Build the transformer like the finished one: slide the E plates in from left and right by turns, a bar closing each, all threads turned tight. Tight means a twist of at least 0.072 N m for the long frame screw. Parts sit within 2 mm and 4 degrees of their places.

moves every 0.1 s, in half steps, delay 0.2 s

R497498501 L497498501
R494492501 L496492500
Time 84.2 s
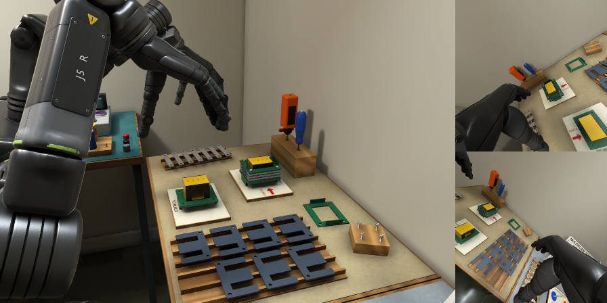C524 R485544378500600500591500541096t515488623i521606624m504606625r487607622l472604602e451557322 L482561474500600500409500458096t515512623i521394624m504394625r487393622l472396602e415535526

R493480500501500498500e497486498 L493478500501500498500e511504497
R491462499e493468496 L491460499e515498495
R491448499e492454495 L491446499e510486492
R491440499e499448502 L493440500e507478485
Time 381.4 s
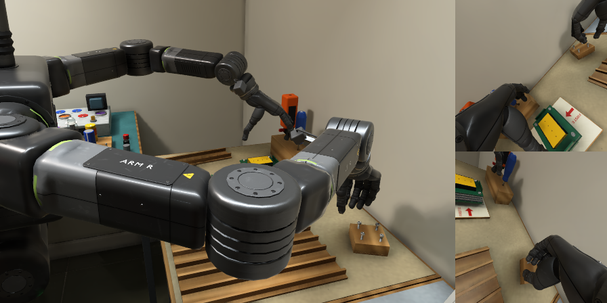C524 R569603412499600501557500582017t515531624i521563626m504563625r488564622l473565609e509551328 L530592480502600500400502497096t515521619i521387620m503401625r487386618l472389597e433542514

R563524471499488497500
R538512481499492497500
R517504492
hold
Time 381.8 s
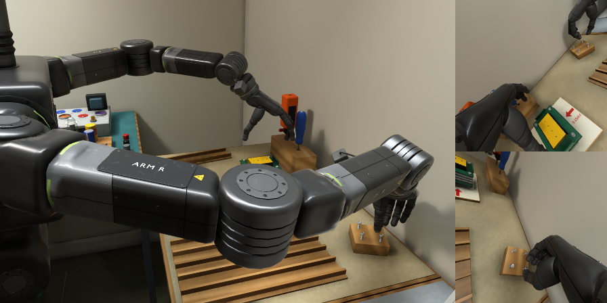C524 R584609405499600501549500587017t515531624i521563626m504563625r488564622l473565609e511556337 L530592480502600500400502497096t515521619i521387620m503401625r487386618l472389597e433542514

hold
hold
hold
hold
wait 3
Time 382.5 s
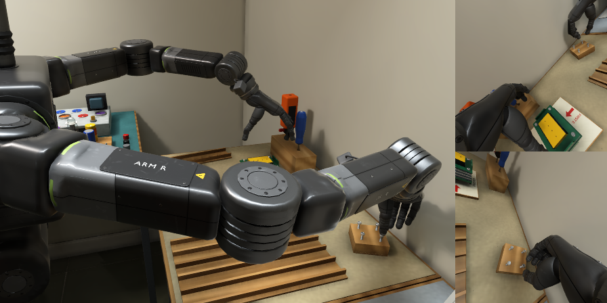C524 R586610404500600500548500588017t515531624i521563626m504563625r488564622l473565609e511557340 L530592480502600500400502497096t515521619i521387620m503401625r487386618l472389597e433542514

hold
R496496502
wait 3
R496510507
R497522512
R497528512e502508520
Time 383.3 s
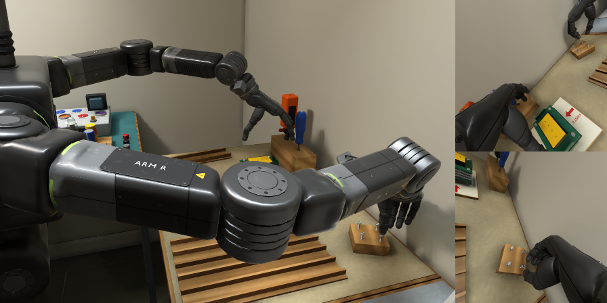C524 R586610404500600500548500588017t515531624i521563626m504563625r488564622l473565609e511557340 L530592480502600500400502497096t515521619i521387620m503401625r487386618l472389597e433542514

R497526508
R496518502
R496512500
R498502499500500500500
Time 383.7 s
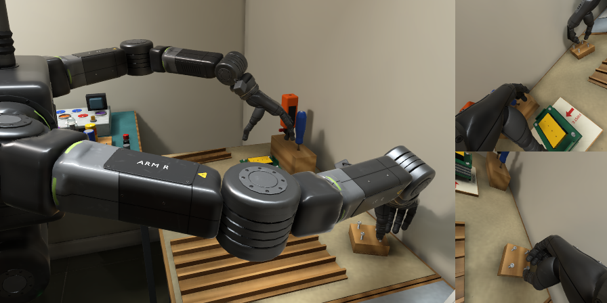C524 R586615406500600500548500588017t515531624i521563626m504563625r488564622l473565609e511558342 L530592480502600500400502497096t515521619i521387620m503401625r487386618l472389597e433542514

hold
R497496501
hold
hold
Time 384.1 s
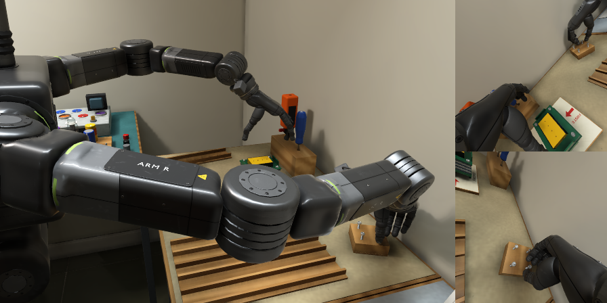C524 R586617406500600500547500588017t515531624i521563626m504563625r488564622l473565609e511560343 L530592480502600500400502497096t515521619i521387620m503401625r487386618l472389597e433542514

hold
Rt500504500i500494500m500495500r500494500l500495500
hold
Ri500494500m500495500r500494499l500494500
Rt500503500i500494499m500495500r500494499l500494500
Rt500503501i500494500m500495500r500494500l500494500
Rt500503500i500494500m500495500l500494500
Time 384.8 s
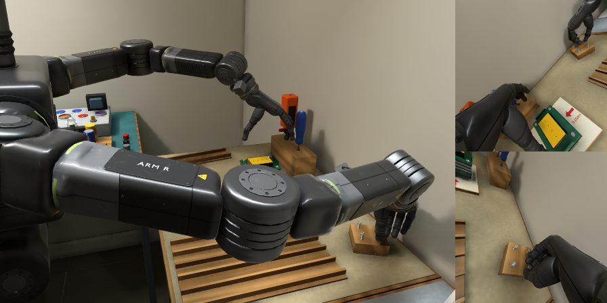C524 R586617406500600500547500588008t515535624i521557626m504558625r488558622l473560610e511559343 L530592480502600500400502497096t515521619i521387620m503401625r487386618l472389597e433542514

Rt500501500i500497500m500499500r500496500
R496492500i500500499r500496500l500496500 L490498512500496500500
R496486500i500501499 L473500535500488500500
R497478501i500504500m500499499 L452500565500476500500
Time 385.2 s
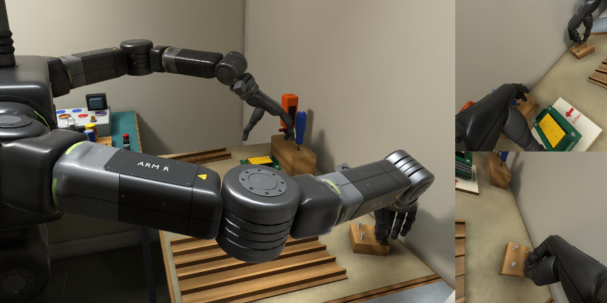C524 R586616406500600500547500588002t515536625i521552626m504554626r488552622l472553610e511559343 L530592480502600500400502497096t515521619i521387620m503401625r487386618l472389597e433542514

R496472502 L437502586499468502500
R496466502i501505500 L430502600499464502500e430494544
R496466500 L427504605499462502500e433494538
R492464502500498500500i500502500 L430502600501462503500e431496535
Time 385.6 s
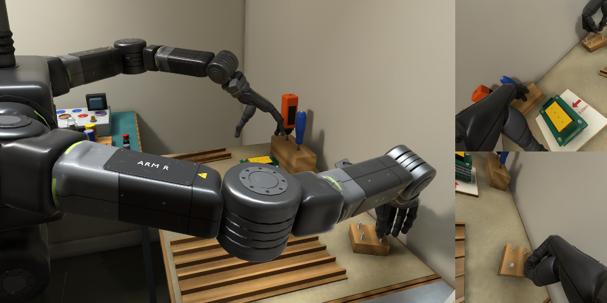C524 R586613406500600500548500588001t515536625i520549625m504554625r488549622l472551610e511558342 L523592491502600500401502484096t515521619i521387620m503401625r487386618l472389597e425542519

R484464507500496500500i500501500 L436504590501466503500e444502526
R463466517500490500500 L454502566499476502500e459498517
R436476531500482500500m501500500 L474500533499488502500e481500507
R412486542500474500500
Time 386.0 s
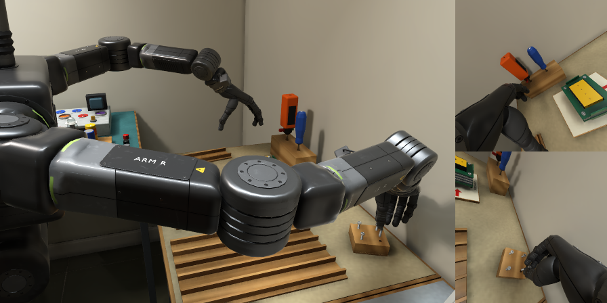C524 R584607407500600500546500589003t515536625i521553626m504554625r488549622l472551610e511555340 L510593511501600500409501459096t515521619i521387620m503401625r487386618l472389597e411541527

R401490549500470500500
R395488550500470500500t499502499i500499500m500498500r500499500l500499500
R394488552499470502500e499494490
R394488552499468502500e499496497
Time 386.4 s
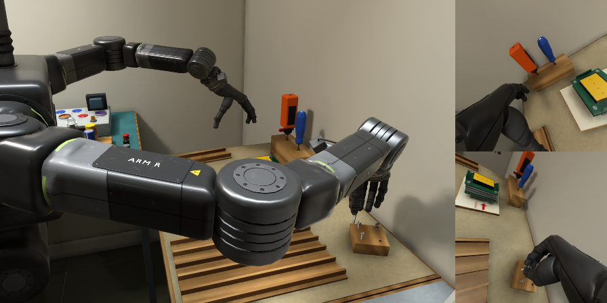C524 R570604414501600500532500595003t515536625i521553625m505555626r488549622l472551610e510554335 L506594515500600499411500455096t515521619i521387620m503401625r487386618l472389597e408541528

R394488552499468502500t500501500e501496506
R394488552502468501500e503498511
R396490553502470501500
R396488553502470501500
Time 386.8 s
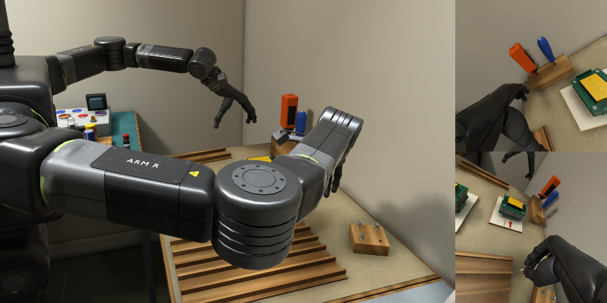C524 R549602425500600499512501599002t515536624i521552625m504554626r488548622l472550610e510553333 L507593515500600500411500455096t515521619i521387620m503401625r487386618l472389597e408541528

R394488552500470500500
R395488550500468500500
R395490550499468502500e507496542
R397488551499470502500e506496551
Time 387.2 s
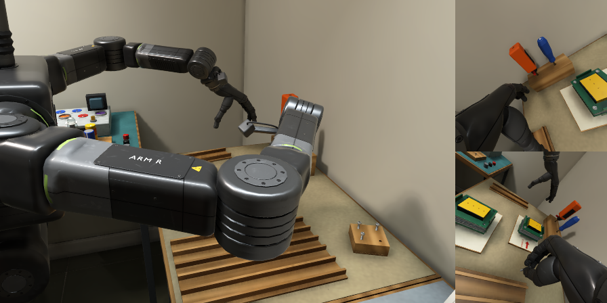C524 R529600435501600500491500600002t515536624i521552625m504554626r488548622l472550610e511553337 L507594515500600500411500455096t515521619i521387620m503401625r487386618l472389597e409541528

R397488551500470500500e505496553
R395488550502470501500e503498559
R395490550502470501500
R406490545500472500500
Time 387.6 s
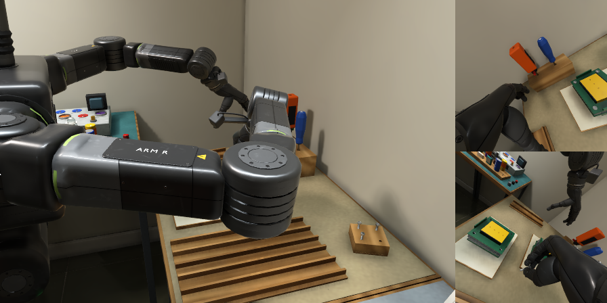C524 R509598446501600499470501595002t515536624i521552625m504554626r488548622l472550610e512552346 L507593515500600500411500455096t515521619i521387620m503401625r487386618l472389597e408541528

R421492535500476500500
R447494524500484500500
R472496511
R489496503502498501500
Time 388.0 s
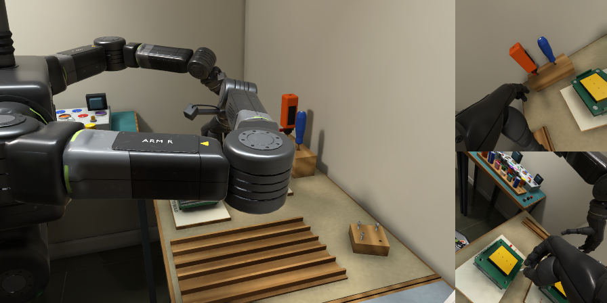C524 R490597455501600499453501588002t515536624i521552625m504554626r488548622l472550610e512552358 L506594515500600499411500455096t515521619i521387620m503401625r487386618l472389597e409541528

hold
hold
hold
hold
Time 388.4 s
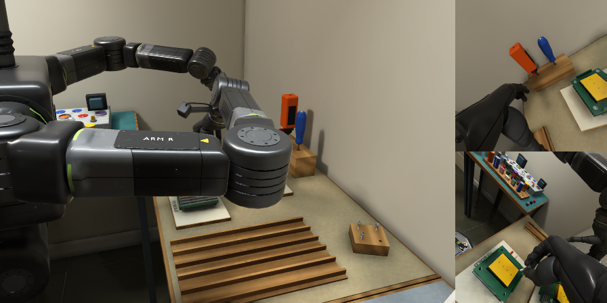C524 R487596457500600500450500586002t515536624i521552625m504554626r488548622l472550610e512552360 L506594515500600499411500455096t515521619i521387620m503401625r487386618l472389597e409541528

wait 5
R500500496 L500496496
hold
hold
R499498497
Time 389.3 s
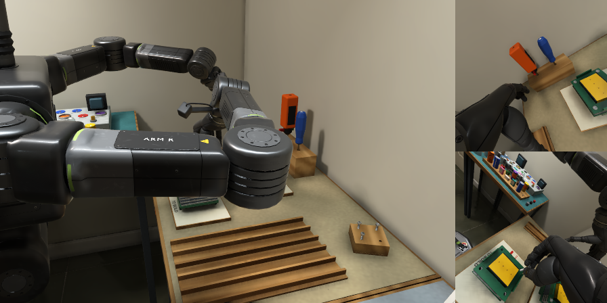C524 R487597456500600500450500586002t515536624i521552625m504554626r488548622l472550610e512553360 L507594515500600499411500455096t515521619i521387620m503401625r487386618l472389597e409541528

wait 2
R500500507502506497500
R499506516503512495500
R498514515503512495500
R497520508504506498500
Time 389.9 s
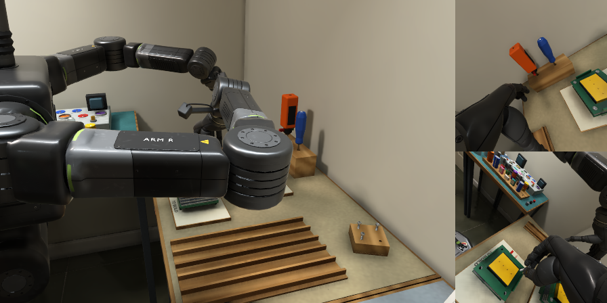C524 R487597457501600500451500587002t515536624i521552625m504554626r488548622l472550610e512553360 L507593515500600499411500455096t515521619i521387620m503401625r487386618l472389597e409541528

R497516501
R498508499
hold
hold
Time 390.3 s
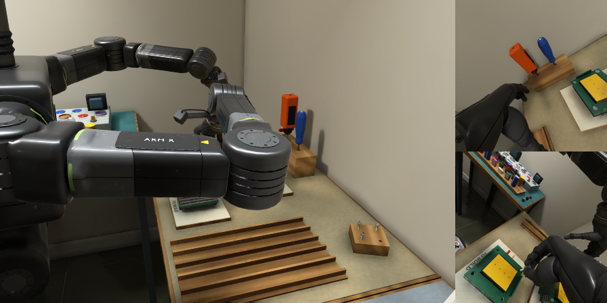C524 R487600459503600502455499589002t515536624i521552625m504554626r488548622l472550610e512554361 L507593515500600499411500455096t515521619i521387620m503401625r487386618l472389597e409541528

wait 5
R498498496502500497500e500492496
R498498496505500496500
R499498494
R499502494
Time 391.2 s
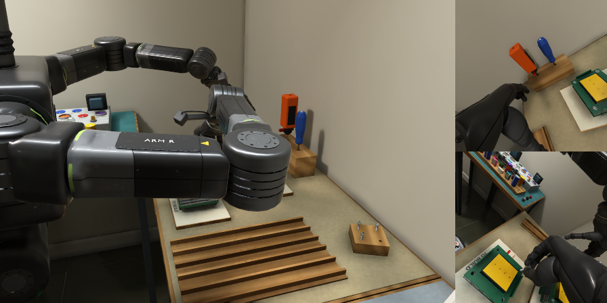C524 R487601459503600503455499589002t515536624i521552625m504554626r488548622l472550610e512554361 L507593515500600499411500455096t515521619i521387620m503401625r487386618l472389597e409541528

R499506497
R498512499
R498514499
R499512497
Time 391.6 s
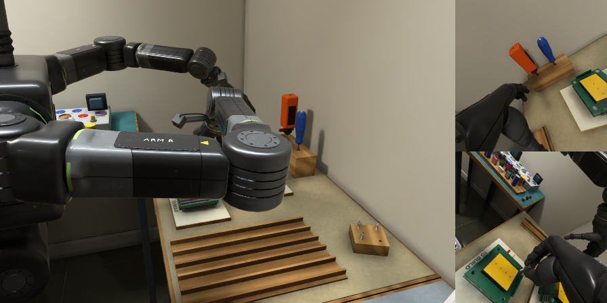C524 R487601459504600504455498589002t515536624i521552625m504554626r488548622l472550610e512554360 L507593515500600499411500455096t515521619i521387620m503401625r487386618l472389597e409541528

R499506497
hold
hold
hold
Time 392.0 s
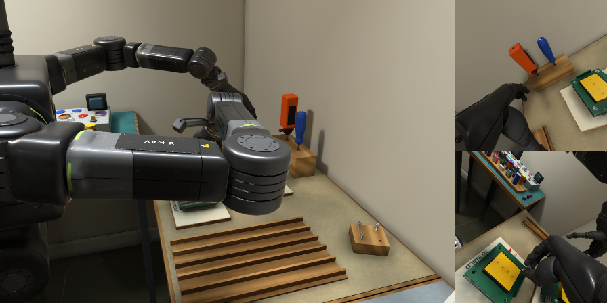C524 R487604459504600504455498589002t515536624i521552625m504554626r488548622l472550610e512555360 L507593515500600499411500455096t515521619i521387620m503401625r487386618l472389597e409541528

hold
R499504497
R499510497
R499514497
R499512497
R498508499501500498500
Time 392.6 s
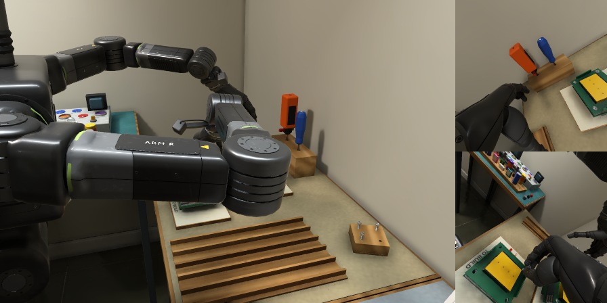C524 R487605459504600504455498589002t515536624i521552625m504554626r488548622l472550610e512556360 L507593515500600499411500455096t515521619i521387620m503401625r487386618l472389597e409541528

hold
hold
hold
hold
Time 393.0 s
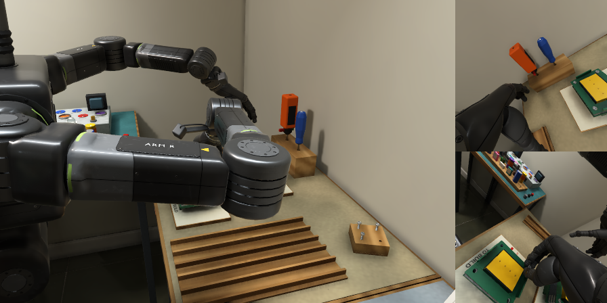C524 R487607459505600505455498589002t515536625i521552625m504554626r488548622l472550610e511557360 L507593515500600499411500455096t515521619i521387620m503401625r487386618l472389597e409541528

R499504497
R499510497
R499510497
hold
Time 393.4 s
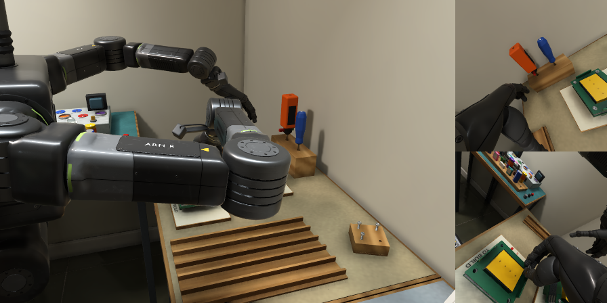C524 R487607459505600505455498589002t515536625i521552625m504554626r488548622l472550610e511557360 L507593515500600499411500455096t515521619i521387620m503401625r487386618l472389597e409541528

hold
hold
hold
Rt500501500m500499499
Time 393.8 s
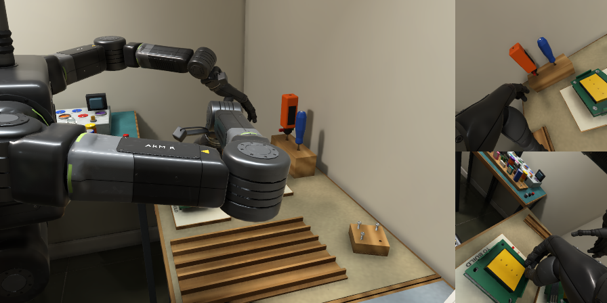C524 R487609459505600505455498589002t515536625i521552625m504554626r488548622l472550610e511558360 L507593515500600499411500455096t515521619i521387620m503401625r487386618l472389597e409541528

Rt501500500m500499500
Rt500499500i500501500m500501500r500501500l500501500
Rt500498500i500502500m500502500r500502500l500502500
Rt500497500i500503500m500503500r500503500l500503500
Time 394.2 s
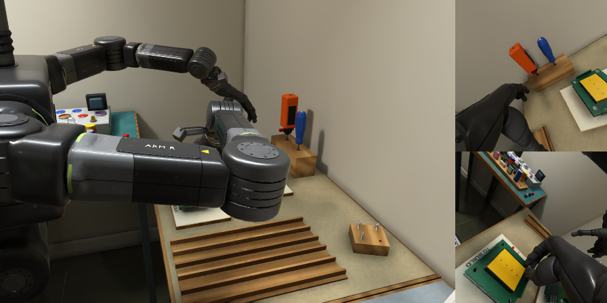C524 R487609459505600505455498589003t515536625i521552625m504555626r488548622l472550610e511558360 L507593515500600499411500455096t515521619i521387620m503401625r487386618l472389597e409541528

Rt500496500i500504500m500503500r500504500l500504500
Rt500491500i500510501m500509500r500510500l500510500
Rt501491499i500509500r500515501l500514500
Rt501492499i500507500m500505499r500512500l500510500
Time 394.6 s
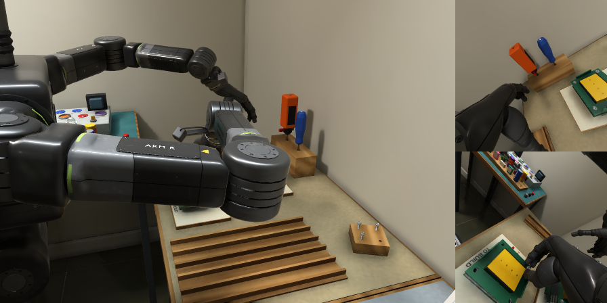C524 R487609459505600505455498589009t515533624i521556625m504558626r488552622l472554610e511558360 L507593515500600499411500455096t515521619i521387620m503401625r487386618l472389597e409541528

Rt500496500l500507500
R499498497t500501500
Rt499503501
hold
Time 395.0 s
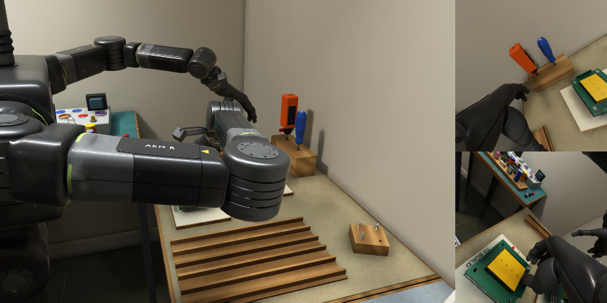C524 R487609459505600505455498589025t516524624i521564625m504564625r488565622l472566610e511558360 L507593515500600499411500455096t515521619i521387620m503401625r487386618l472389597e409541528

Rt499503500
hold
Rt500505500i500499500m500499500r500498500l500498500
R499492497t500506499i500498500
R499482497500502500500t501514496i500493498m500496499
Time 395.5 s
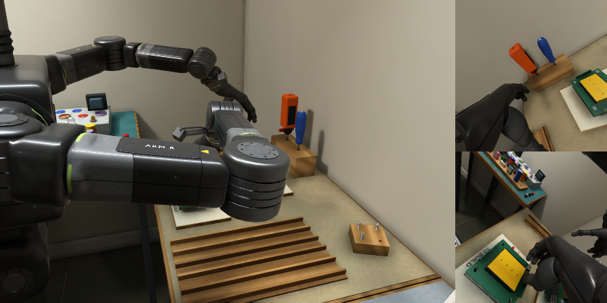C524 R487609459505600505455498589022t515528624i521564625m504564625r488565622l472567610e511558360 L507593515500600499411500455096t515521619i521387620m503401625r487386618l472389597e409541528

R506472494500504500500t502520493i499489497m500494498
R515468491500510500500t500497501i500501500m500500501
R535478482500520500500i500505502m500502501
R554492475501532503500e505486463
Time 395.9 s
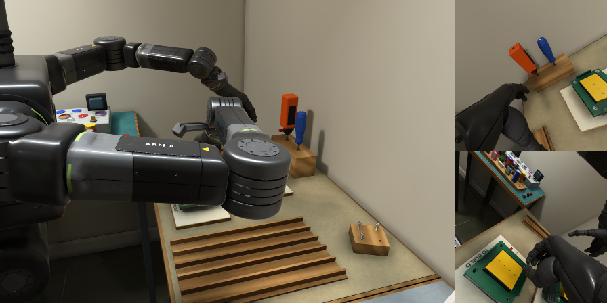C524 R488606459505600504457498590000t516544620i521556623m504560624r488563622l472565610e512557360 L507593515500600499411500455096t515521619i521387620m503401625r487386618l472389597e409541528

R567500469501538503500
R572502467502542501500
R572502467502542501500
R573504466500542500500
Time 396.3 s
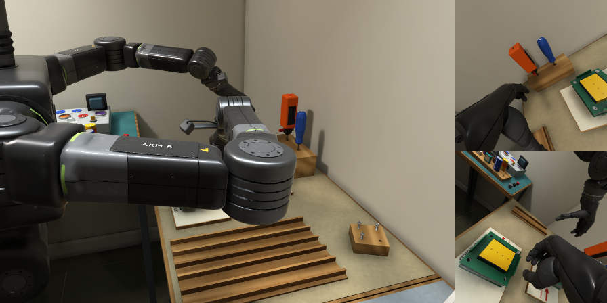C524 R498604454505600503477498597016t515532624i521562626m504562625r488563622l472565610e512554353 L507593515500600499411500455096t515521619i521387620m503401625r487386618l472389597e409541528

R573502466499542502500
R575502467500542500500
R574502469502544501500
R572502467502542501500
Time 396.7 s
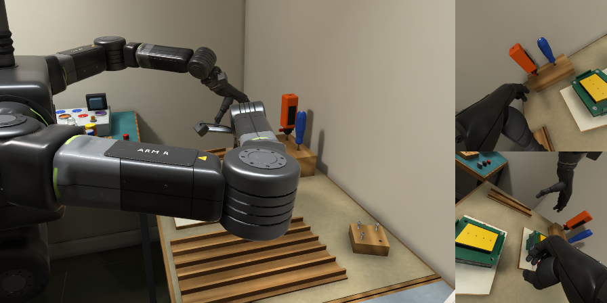C524 R513605448504600502506498600016t515531624i521562626m504563625r488563622l472565610e512554345 L507593515500600499411500455096t515521619i521387620m503401625r487386618l472389597e409541528

R572502467500542500500e498494480
R572502467500542500500
R572502467500542500500
R572502467501544503500
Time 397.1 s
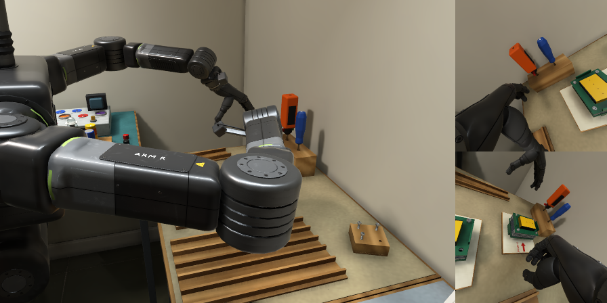C524 R528606442504600501534497594016t515531624i521562626m504563625r488563622l472565610e511554340 L507593515500600500411500455096t515521619i521387620m503401625r487386618l472389597e409541528

R572502467501542503500
R574502469500542500500
R574502469500542500500
R572502467500542500500
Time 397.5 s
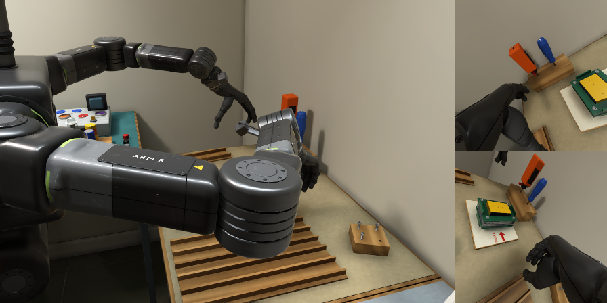C524 R542607435503600501560498580016t515531624i521562626m504563625r488563622l472565610e511554338 L507593515500600500411500455096t515521619i521387620m503401625r487386618l472389597e409541528

R572502467500542500500e501498510
R572502467500542500500e502494515
R571502469500542500500
R572502467500544500500
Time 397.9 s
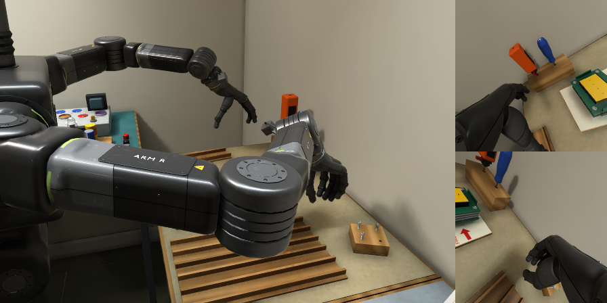C524 R557608429502600500580498560016t515531624i521562626m504563625r488563622l472565610e511554339 L507593515500600500411500455096t515521619i521387620m503401625r487386618l472389597e409541528

R572502467500544500500
R572502467502542501500
R572502467502542501500
R571502469500540500500
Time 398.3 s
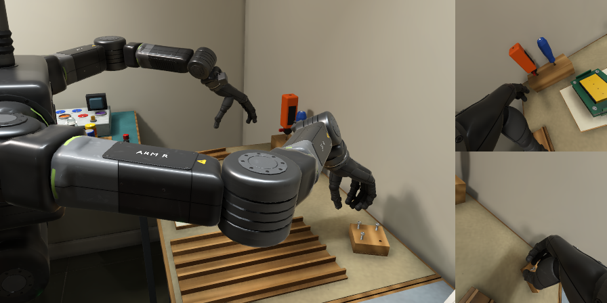C524 R572608423501600500594499534016t515531624i521562626m504563625r488563622l472565610e512554343 L507593515500600500411500455096t515521619i521387620m503401625r487386618l472389597e409541528

R559502473500536500500
R546500479500528500500
R527498486500518500500
R511498493
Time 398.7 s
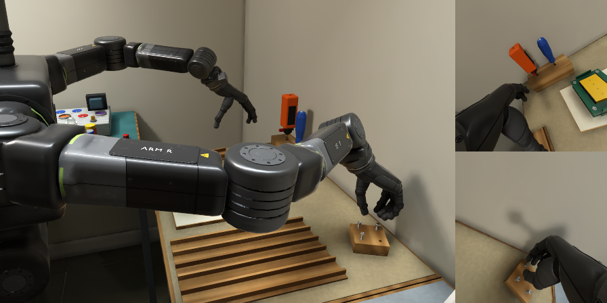C524 R585609417500600500600500508016t515531624i521562626m504563625r488563622l472565610e512555350 L507593515500600500411500455096t515521619i521387620m503401625r487386618l472389597e409541528

R502498497
hold
hold
hold
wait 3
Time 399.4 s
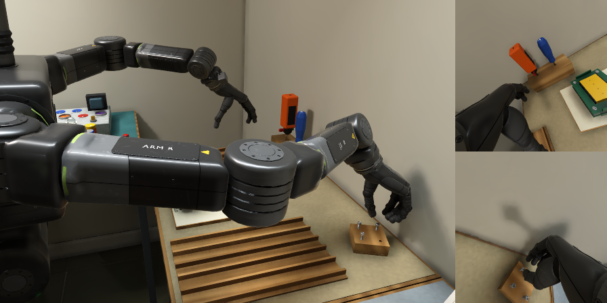C524 R588610416500600500600500503016t515531624i521562626m504563625r488563622l472565610e512555354 L507593515500600500411500455096t515521619i521387620m503401625r487386618l472389597e409541528

hold
hold
R497496501
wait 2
R498510499
R498524499
R498532499e499510509
